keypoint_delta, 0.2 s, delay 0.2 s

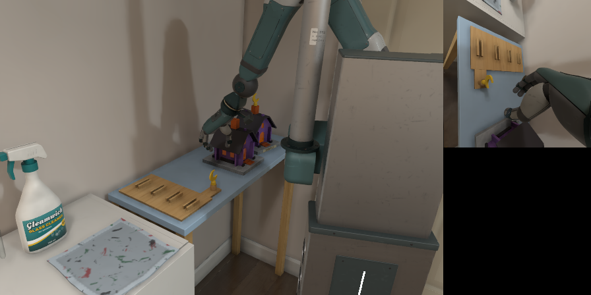R 1 454 1068, 18 92 35, -98 20 -3, 40, tips 15 20 124, 21 74 125, 5 75 125. Base. Camera 582, 1 40 92, 100 -2 0

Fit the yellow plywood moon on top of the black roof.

R502533466471522467460499486t500498501i500501500m499501500 B500500500
